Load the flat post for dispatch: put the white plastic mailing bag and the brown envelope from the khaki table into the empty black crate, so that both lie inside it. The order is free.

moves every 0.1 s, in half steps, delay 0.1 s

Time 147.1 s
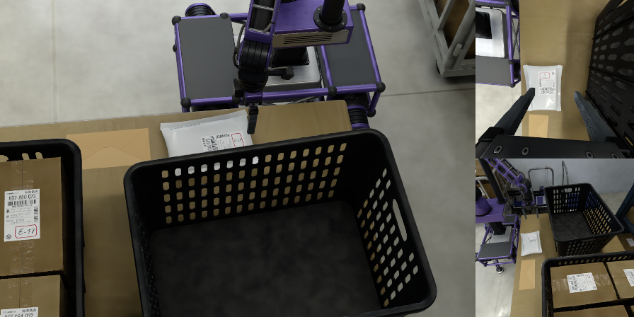C561 R524910503501600499513499401080e537791570

hold
R496502502500494500500
R490508504500486500500
R482514508500478500500
R476518509500468500500
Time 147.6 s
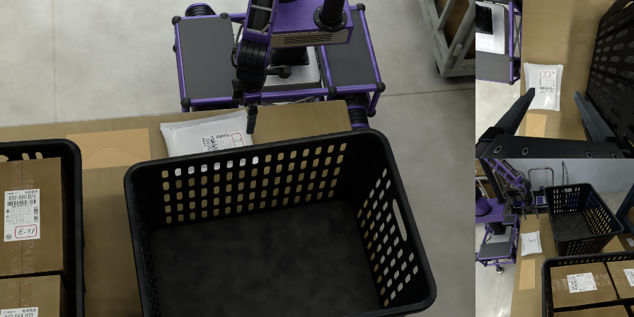C561 R522911504500600499523499403080e536792570

R472520509500464500500
R472522511500464500500
R472520511500464500500
R472520509500462500500
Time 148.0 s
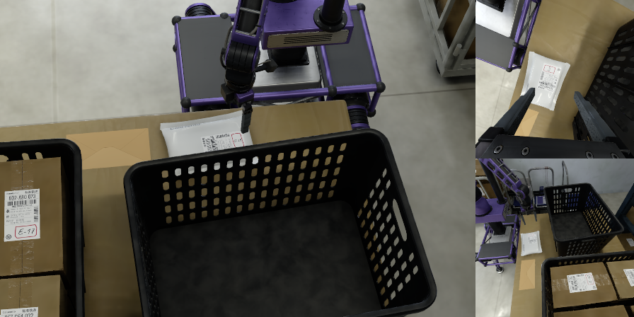C561 R516916506501600499549499413080e531793569

R472520509502462500500
R472520511500464500500
R472520511500464500500
R472522511500464500500
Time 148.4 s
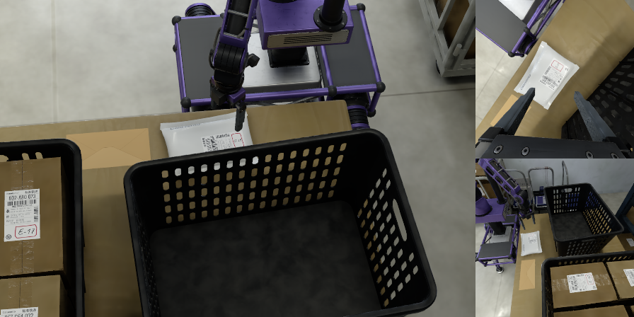C561 R509920508501600500571499430080e526795567

R472522509500464500500
R472520511500464500500
R472520511500464500500
R472520511500464500500
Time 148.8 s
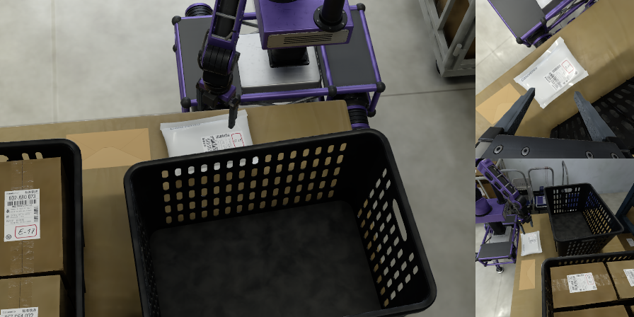C561 R503925510501600500588499452080e520797567

R472520509500464500500
R472520509500462500500
R476524509500462500500
R480526508500464500500
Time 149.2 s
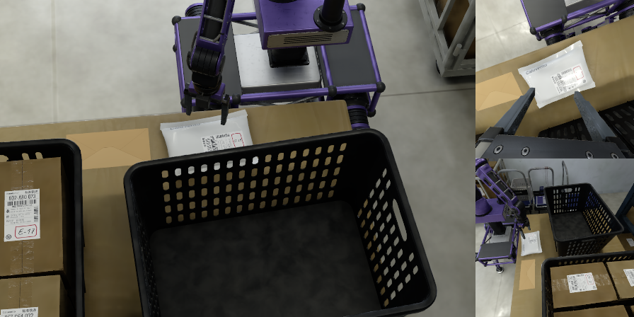C561 R497930512501600500598499479080e514799566

R486528504500464500500
R492530500500464500500
R496532498500464502500
R498532496500466502500
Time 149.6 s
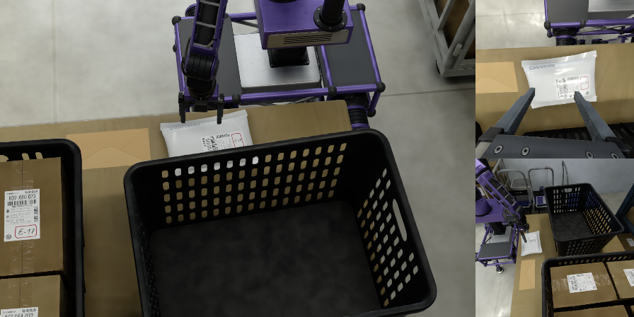C561 R495936512500600500600500507080e509803564

R500528498500472500500
R500520498500480500500
R500510498500490500500
R500504498500496500500
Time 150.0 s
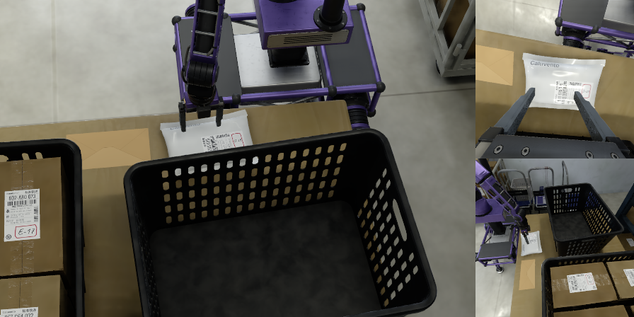C561 R495941512500600500597500522080e506806562

hold
hold
R502502500
R508518498
R516536496
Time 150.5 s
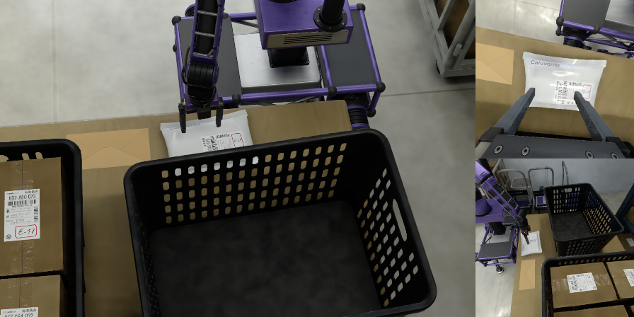C561 R495942512500600500597500523080e506807561

R520544494
R520546492
R516544494
R510538498
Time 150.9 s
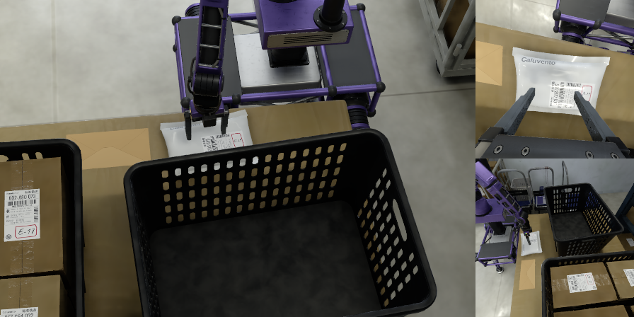C561 R500951510500600501597500523080e507813554

R504532498
R500528498
R500526500
R500522500
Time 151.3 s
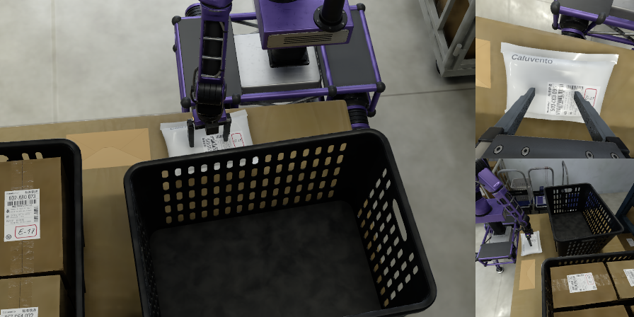C561 R500958510500600500597500523080e506818550

R500516500
hold
hold
R500514500500500502490
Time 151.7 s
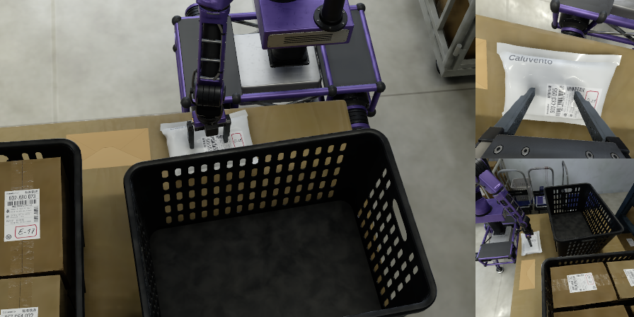C561 R500959510501600501597499523080e505818550

R500514500500500502490
R498514502498500504490
R500514502498500504490
R502512502500500502490
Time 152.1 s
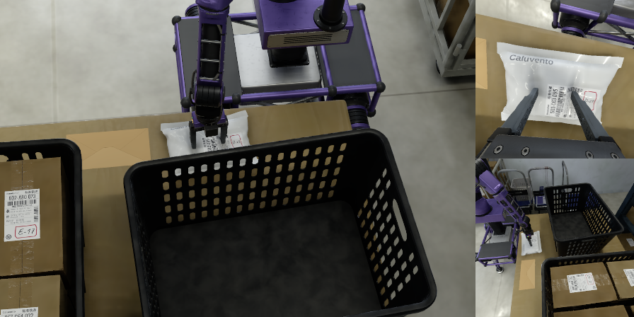C561 R500959510500600500597500523064e506818550

R502512502502500502490
R502512502502500500490
R502512502500500500490
R500514502500502500490
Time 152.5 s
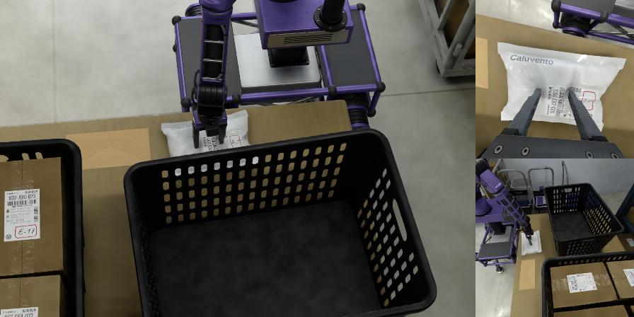C561 R500959510500600500597500523052e507817550

R500516502502500500490
R498516504502500498490
R498516504500500498490
R500516504500500500490
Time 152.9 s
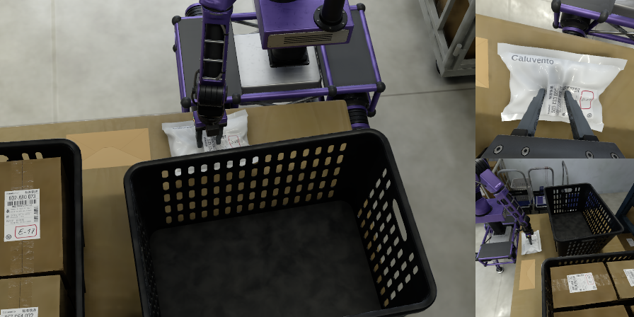C561 R500959510500600500597500523036e506818550

R502516504502500500490
R502516504502500500490
R500516504500500500490
R500516504500500500490
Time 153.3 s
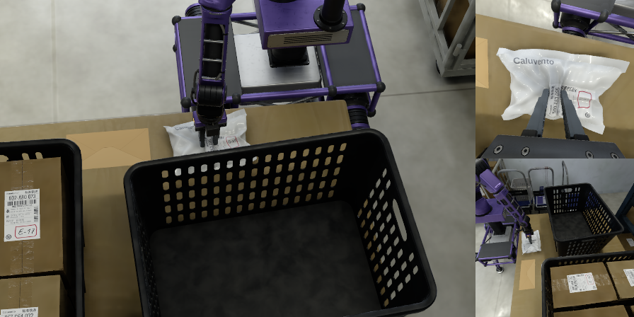C561 R501959510500600500597500523020e506818550

R500516504502500500490
R502514504502500500492
R502514504502500500493
R502514504500500500495
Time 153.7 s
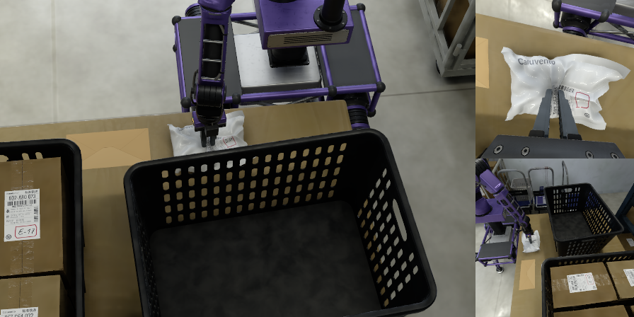C561 R500959510500600500597500523009e506818550

hold
hold
hold
hold
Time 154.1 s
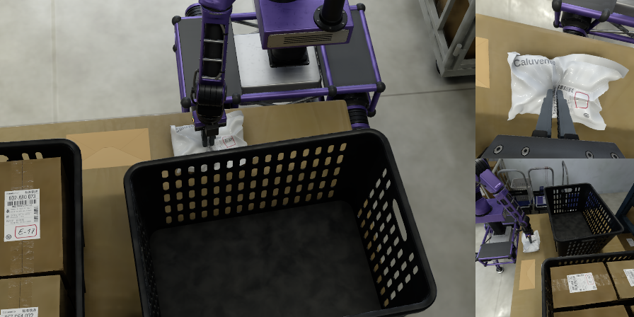C561 R500959510499600499597501523007e507817550

hold
hold
hold
Re486512498
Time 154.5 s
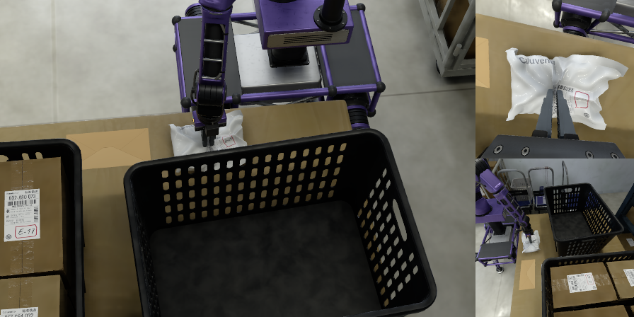C561 R500959510499600499597501523007e507817550

Re478514503
R502494506
R502466504
R502430502
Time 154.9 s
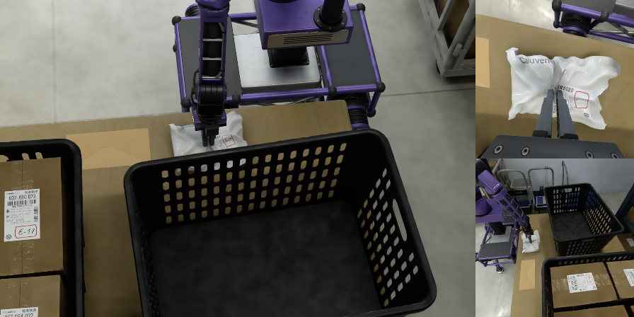C561 R500957510500600500597501523005e504816553

R502400498500502498500
R504386496500504498500
R506386492500504500500
R510388486498508500500
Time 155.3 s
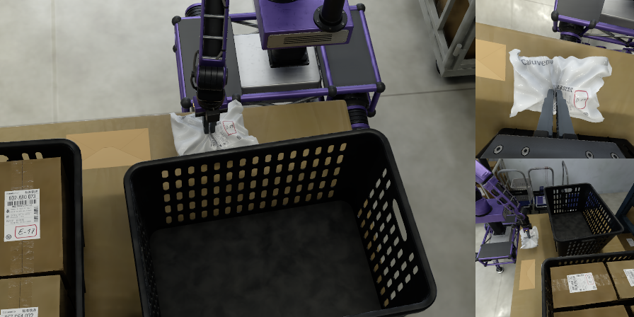C561 R501936510500600499598500521005e509802566

R514392482498512498500
R517392478496512496500
R517392476496514498500
R519394476496514498500
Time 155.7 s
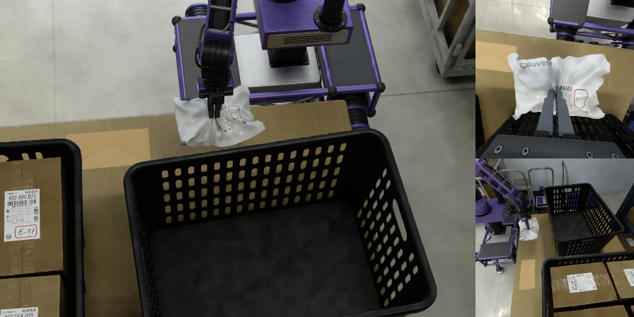C561 R504912506501600497599500514004e517793577

R521394474496514498500
R519394474496514498500
R521392474496514498500e519484528
R519394474496514498500e507488526
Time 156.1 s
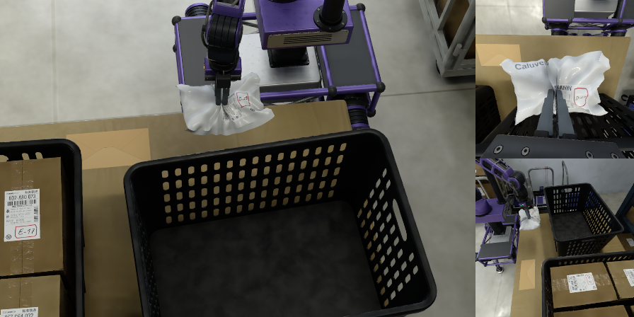C561 R509888500501600493600499503005e523788584

R517394472494516498500e506492518
R519402458492518498500
R519412440490518498500
R520434418486518498500
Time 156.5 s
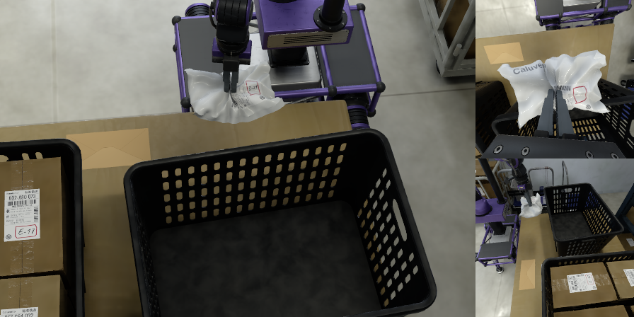C561 R513866493502599488600497491004e524787585

R518456402482520498500
R515476390480520498500
R515490384478520497500
R515498384478518499500
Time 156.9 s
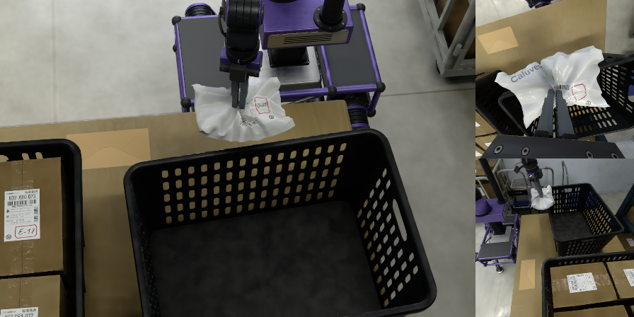C561 R517857471501597475597493478005e521793572

R513500384476518499500
R513500384476518499500
R513500384478518499500
R513512390482520500500
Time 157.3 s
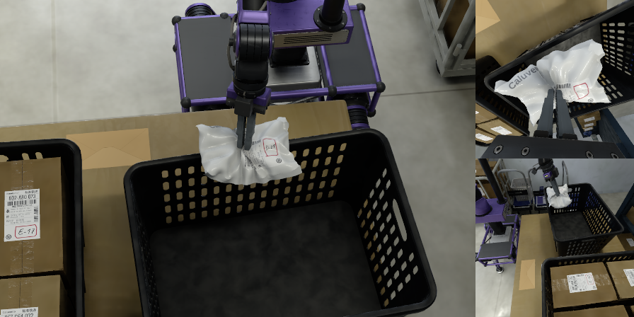C561 R520857446498592460593487466005e522803556

R510532400488520498500
R508562432498518496500
R505592470512516494500
R500588494516514494500
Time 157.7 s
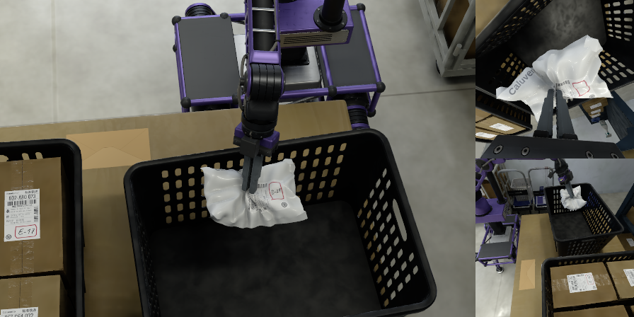C561 R522867428495591458587483454005e526818541

R500568500514510496500
R500536502506506498500
hold
hold
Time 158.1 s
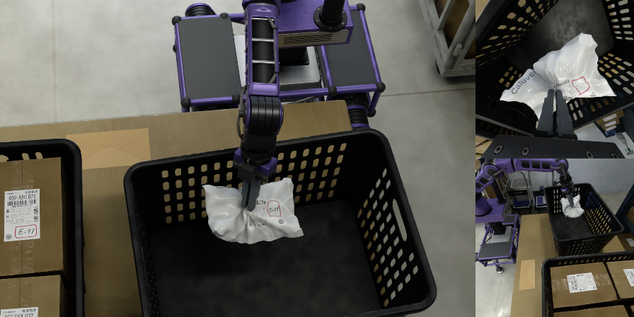C561 R523880428496594466584485448004e526823537

hold
hold
hold
hold
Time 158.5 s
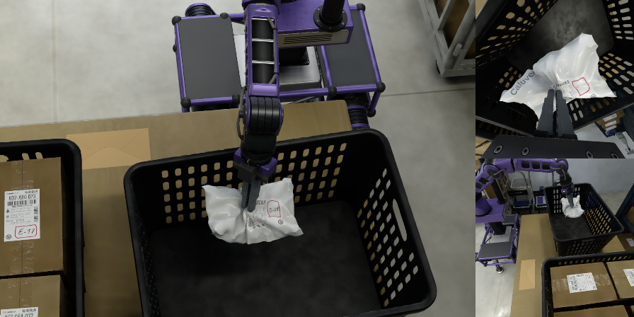C561 R522880428495594466584485448005e526823537

hold
hold
hold
hold
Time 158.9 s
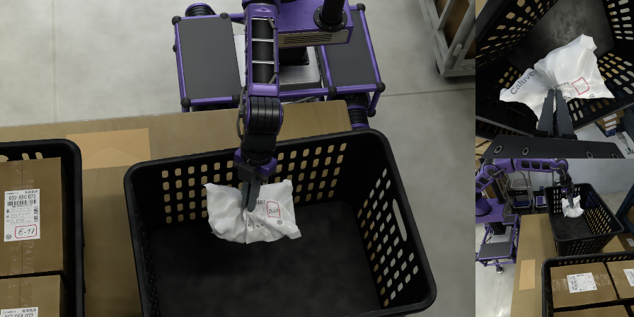C561 R522880428495594466584485448004e526823537

hold
hold
hold
hold
